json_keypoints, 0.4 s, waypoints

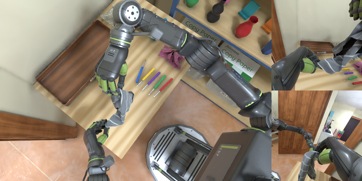R 497 11 384, -37 36 -86, 1 92 38, 0, tips 15 44 122, 22 56 125, 4 54 124, -12 51 122, -28 53 109. L 496 117 199, 6 -77 -64, -100 -1 -8, 0, tips 15 -43 123, 20 -55 125, 5 -49 124, -13 -47 122, -28 -50 109. Base. Camera 375 97 933, 14 -21 -97, -81 -59 1
{"right": {"points": [541.0, -31.4, 486.9, 496.7, 2.1, 380.1, 496.8, 20.6, 387.7], "thumb": [14.8, 43.6, 122.1], "index": [21.5, 55.5, 125.2], "middle": [3.8, 54.3, 123.8], "ring": [-12.5, 51.1, 121.6], "little": [-27.6, 53.2, 109.0]}, "left": {"points": [489.3, 209.3, 276.1, 486.4, 117.4, 198.4, 506.3, 117.5, 200.0], "thumb": [15.3, -42.6, 123.4], "index": [20.4, -54.9, 125.2], "middle": [4.6, -48.8, 124.2], "ring": [-12.7, -47.3, 121.6], "little": [-27.6, -49.7, 109.2]}, "base": [0.0, 0.0, 0.000]}

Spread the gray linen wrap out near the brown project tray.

{"right": {"points": [541.2, -31.8, 487.0, 497.0, 1.8, 380.1, 497.1, 20.2, 387.8], "thumb": [16.6, 51.3, 119.2], "index": [20.8, 48.8, 122.8], "middle": [3.9, 53.5, 124.2], "ring": [-12.5, 51.5, 121.6], "little": [-27.6, 54.0, 109.0]}, "left": {"points": [488.9, 209.0, 276.2, 486.0, 117.0, 198.5, 505.9, 117.2, 200.2], "thumb": [16.4, -53.6, 119.8], "index": [20.1, -48.4, 122.9], "middle": [3.9, -47.1, 123.3], "ring": [-12.6, -48.0, 121.8], "little": [-27.5, -49.6, 109.2]}, "base": [0.0, -0.1, 0.000]}
